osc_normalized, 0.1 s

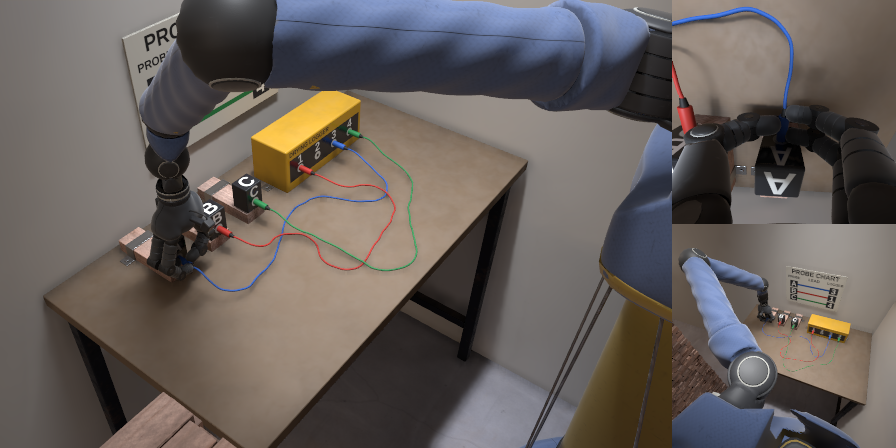R 449 -859 46, 1 0 -100, 99 12 1, 4, tips 0 -15 158, 15 11 160, -15 13 160. Base. Camera 962 -32 979, -57 -49 -66, -66 75 1

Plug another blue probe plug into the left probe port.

[-0.004, 0.006, -0.002, 0.000, 0.000, 0.000, 1.00, 0.000, 0.000, 0.000, 0.000, 0.000, 0.000, 0.000, 0.000, 0.000, 0.000, 0.000, 0.000]
